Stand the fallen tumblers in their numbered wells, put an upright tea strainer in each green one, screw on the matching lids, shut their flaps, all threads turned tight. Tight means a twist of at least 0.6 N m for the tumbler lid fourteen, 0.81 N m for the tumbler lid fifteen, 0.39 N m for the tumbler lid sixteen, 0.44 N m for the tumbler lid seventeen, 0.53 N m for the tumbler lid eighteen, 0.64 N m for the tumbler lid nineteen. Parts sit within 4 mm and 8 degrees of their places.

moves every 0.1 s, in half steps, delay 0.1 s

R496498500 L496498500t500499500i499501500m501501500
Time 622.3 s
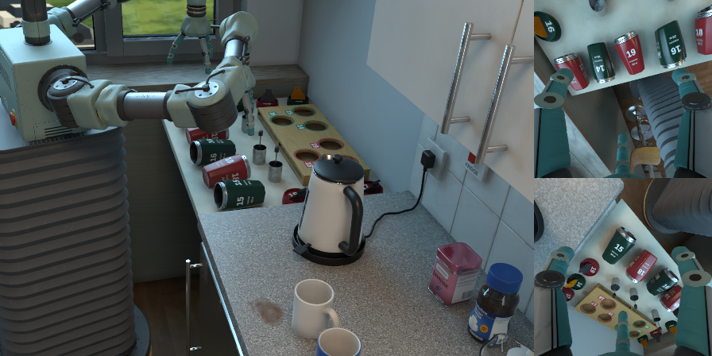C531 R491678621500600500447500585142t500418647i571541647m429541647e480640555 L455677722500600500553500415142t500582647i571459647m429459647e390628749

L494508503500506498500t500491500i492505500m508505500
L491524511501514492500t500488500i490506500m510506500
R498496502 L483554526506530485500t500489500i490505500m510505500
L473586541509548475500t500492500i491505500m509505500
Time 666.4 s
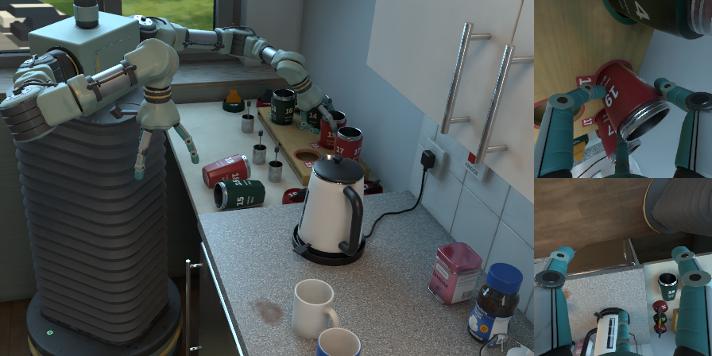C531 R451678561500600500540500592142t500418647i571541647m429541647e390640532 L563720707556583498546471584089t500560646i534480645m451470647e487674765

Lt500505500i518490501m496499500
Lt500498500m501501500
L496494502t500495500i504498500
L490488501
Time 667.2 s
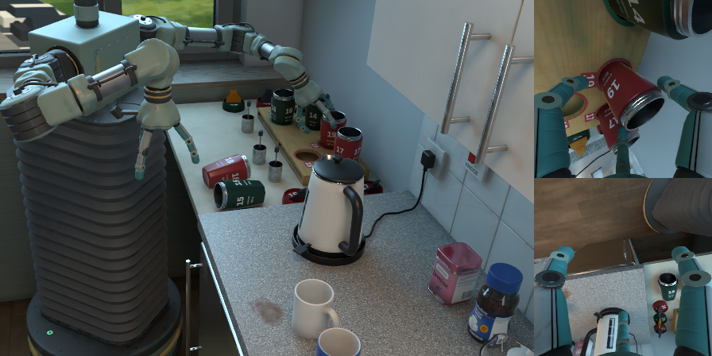C531 R451678561500600500540500592142t500418647i571541647m429541647e390640532 L559714707556583498546471584108t500562646i554469647m446469647e487669767

L437440473506508501500
L430454446516522502500
L423470421530540503500
L415484396546560505500e545450427
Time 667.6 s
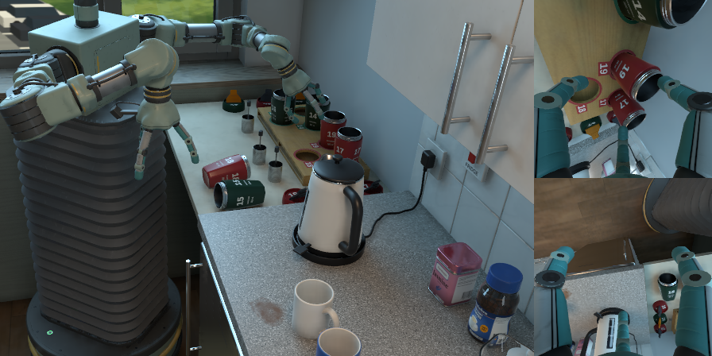C531 R450677561500600500540500592142t500418647i571541647m429541647e390640532 L547705699556583498556464575108t500562646i554469647m446469647e489664765

Re502502500 L411490383558576507500e552434401
L408494377566588508500e550420381
L406496374567592510500e544416364
L406496374567594512500e534416349
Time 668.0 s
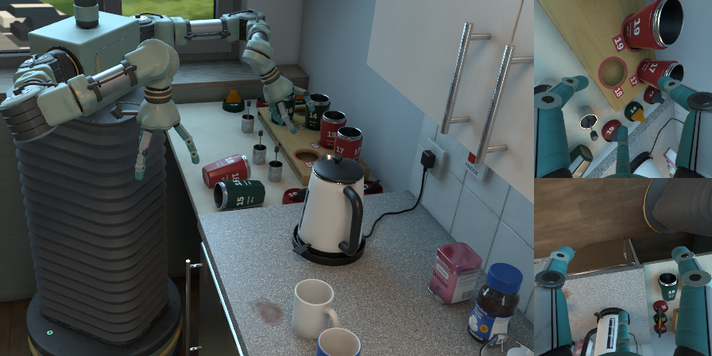C531 R451678561500600500540500592142t500418647i571541647m429541647e390640532 L531705677552585503583448520108t500562646i554469647m446469647e497651746

L408496377565596514500e522430345
L408496377565598515500
L408498377562598517500
L408498377562598519500
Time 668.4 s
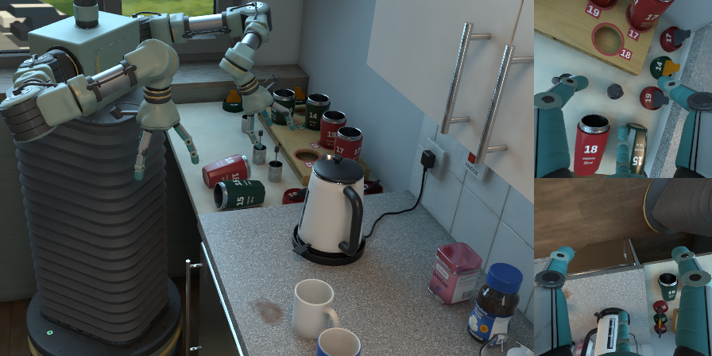C531 R450678561500600500540500592142t500418647i571541647m429541647e390640532 L514704655548587508578462450108t500562646i554469647m446469647e499638717

L408498377560598521500
L408498377560598521500
L409504379556596523500
L416528388550590522500
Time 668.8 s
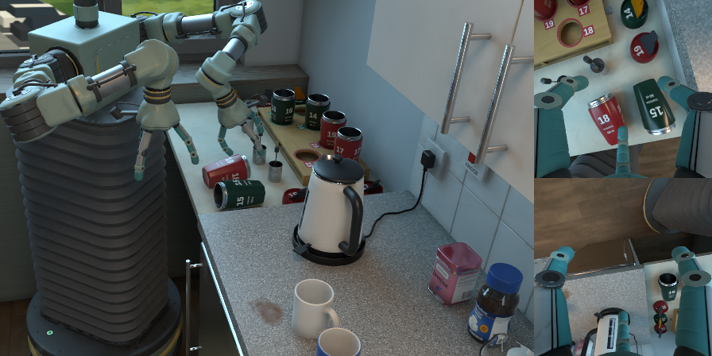C531 R450678561500600500540500592142t500418647i571541647m429541647e390640532 L498705632543589515535498406108t500562646i554469647m446469647e492631688

L428550405540576519500
L445562431528556515500
L465554458517534510500
L482532482507518505500
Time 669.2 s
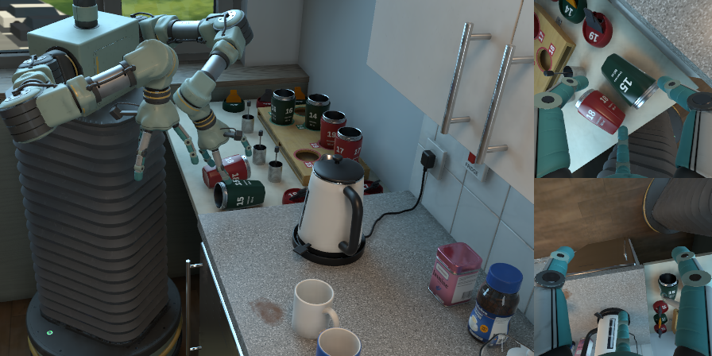C531 R450678561500600500539500592142t500418647i571541647m429541647e390640532 L487715617540590518497521402108t500562646i554469647m446469647e484635669

hold
hold
hold
hold
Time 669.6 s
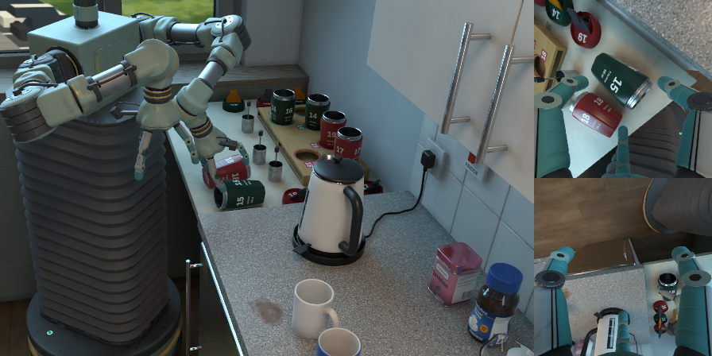C531 R450678561500600500539500592142t500418647i571541647m429541647e390640532 L486716617540590517493522403108t500562646i554469647m446469647e483637668

hold
L500498502
L502498504
hold
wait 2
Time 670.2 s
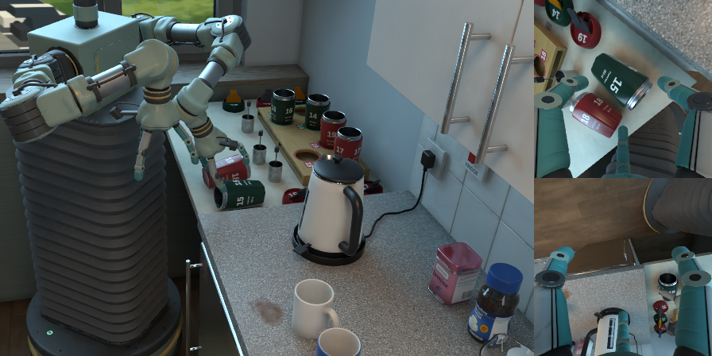C531 R450678561500600500540500592142t500418647i571541647m429541647e390640532 L486717617540590517493522403108t500562646i554469647m446469647e484637669

L503508506
L509522509
L520544514
L526556515500502500500
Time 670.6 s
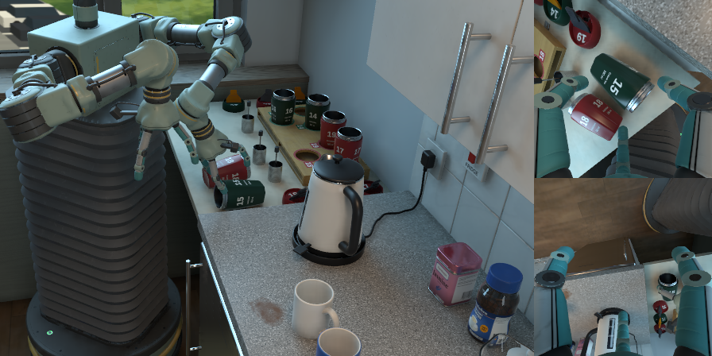C531 R450678561500600500540500592142t500418647i571541647m429541647e390640532 L488720618540590517493522403108t500562646i554469647m446469647e485639669

L526554515
L519544512t500495500i497502500m503502500
L513532510500500500500t500494500i496502500m504502500
L509524507i496502500
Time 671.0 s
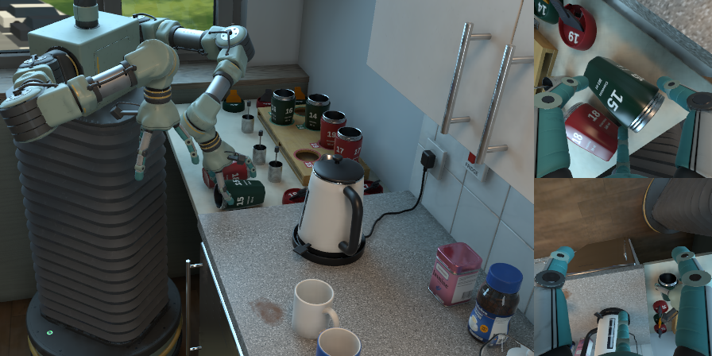C531 R451678561500600500539500592142t500418647i571541647m429541647e390640532 L492729620540590517492522403102t500558646i552470647m448470647e487646670

L507516505i496502500m504502500
L506510505i496502500m504502500
Lt500499500i496502500m504502500e504512504
Lt500498500i496502500m504502500
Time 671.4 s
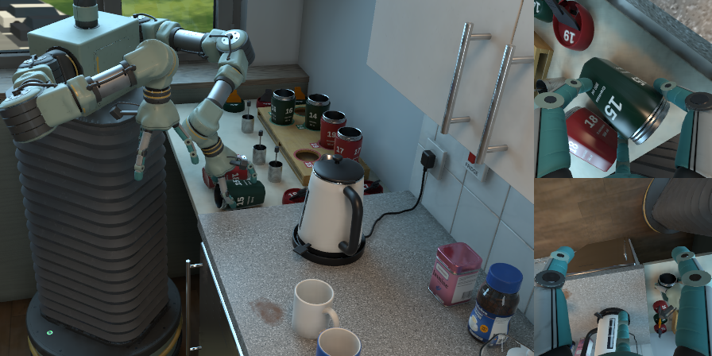C531 R450678561500600500540500592142t500418647i571541647m429541647e390640532 L494732620540590517493522403095t500556646i548472647m452472647e487648671

Lt500497500i501500500m499500500
Lt500496501i493504500m506504500
Lt500484499i478513497m522513497
L498496502t500472496i464521490m537521490
L498488502t500469494i461522487m540523487
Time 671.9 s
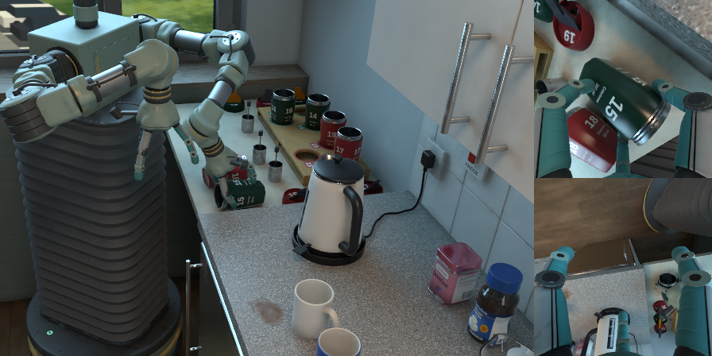C531 R450678561500600500539500592142t500418647i571541647m429541647e390640532 L494732620541590517493522403088t500553647i544475646m455472647e487648671

L498476504i463521488m538525487
L498454504i467519490m537527487
L497430506i472516491m536529486
L502412518496496502500t500471494i479511494m535531486
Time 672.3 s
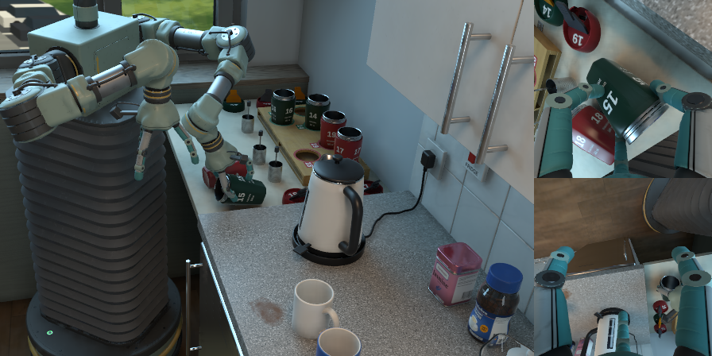C531 R451678561500600500540500592142t500418647i571541647m429541647e390640532 L494725620541589518493522403073t500551647i527485644m459469647e487643672

L510402535492490499500t500470493i488505497m533533486
L519398565480476496500i492502499m531535486
L528396590469460492500i492502498m530537486
L534396611455440491500t500471493m528538486e541458650
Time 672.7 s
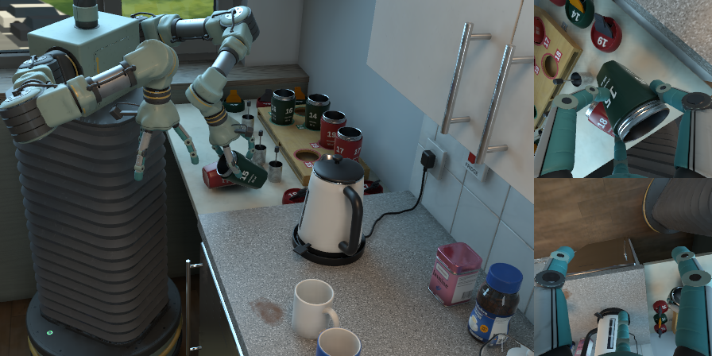C531 R450678561500600500540500592142t500418647i571541647m429541647e390640532 L497708629541590513506512401071t500551647i525485644m459470646e491630686

L539396619445424490500t500472494m527538487
L538398623439416491500i493501498m527538486
L540400625436414493500i495500499m527538486
L540408627436414497500i497500500m528538486
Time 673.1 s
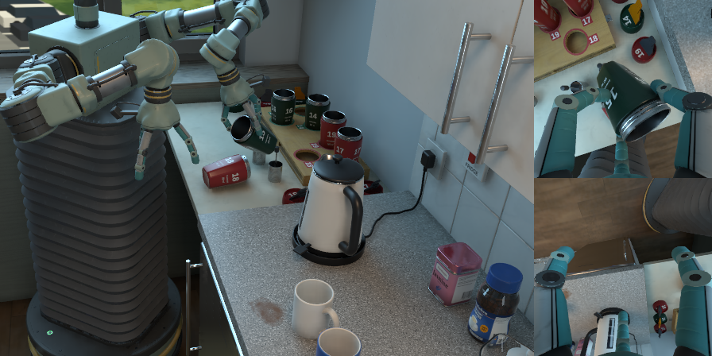C531 R451678561500600500539500592142t500418647i571541647m429541647e390640532 L504690650543590500551476417071t500552646i523485643m457472647e496626718

L541420632434412500500i499499501m528538486
L545440638433414504500
L546460646433414506500t499471494i500499501m528539486
L549478653434416511500
